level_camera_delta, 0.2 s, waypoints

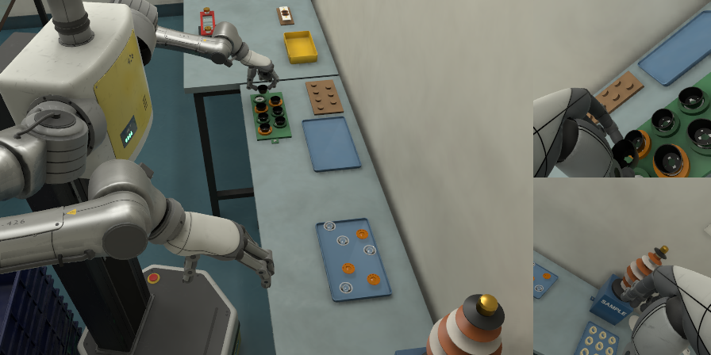R -84 678 467, 5 100 0, 100 -5 2, 104, tips 9 -10 133, 25 112 135, 7 113 135, -11 113 131. L -43 1051 1474, 4 100 0, -100 4 -5, 19, tips 16 -26 122, 18 -73 123, 7 -49 67, -11 -47 60. Base. Camera 1920, -2 71 70, 100 3 0

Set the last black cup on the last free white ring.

R500500500 L488519517500493500485t500494499i501506498m500500501r500500500 B500500500
